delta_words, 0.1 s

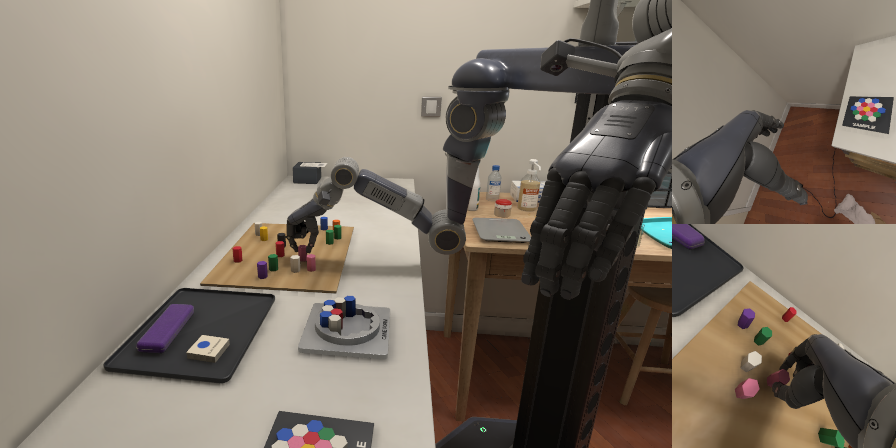R -93 470 1102, 0 100 0, -97 0 23, 7, tips 15 31 124, 15 64 125, 6 44 70, -10 40 62, -21 40 56. L 213 169 373, 0 100 0, 79 0 62, 96, tips 15 12 123, 21 -106 124, 4 -106 125, -13 -107 122, -28 -104 102. Base. Camera 522, 0 34 94, 100 1 0

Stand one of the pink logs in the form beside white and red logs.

R right 1 up 30 near 1 ccw 1 close 7t501511497i501490497m500500497r500501497l500500498 L right 0 tipaway 0 B500500500
